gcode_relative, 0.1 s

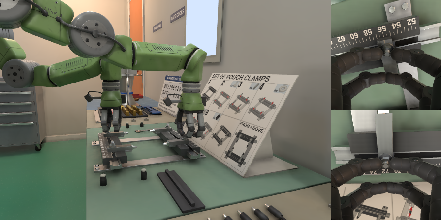R 633 -82 57, 0 0 -100, 1 100 0, 9, tips 19 -12 131, 18 13 131, -18 7 130, -18 -5 130. L 403 73 55, 0 0 -100, 27 96 0, 9, tips 19 13 131, 18 -12 131, -18 -6 129, -18 6 129. Base. Camera 323 -712 273, 33 93 -18, 94 -34 1

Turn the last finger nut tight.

T1 G91 G1 X-2.1 Y-3.5 Z0.1 A-0.1 B0.3 C-11.4 S0.0
T2 G91 G1 X-2.2 Y-2.5 Z0.0 A0.0 B-0.2 C-11.1 S0.0
T2 M100 (index) -1.0 -0.1 0.1
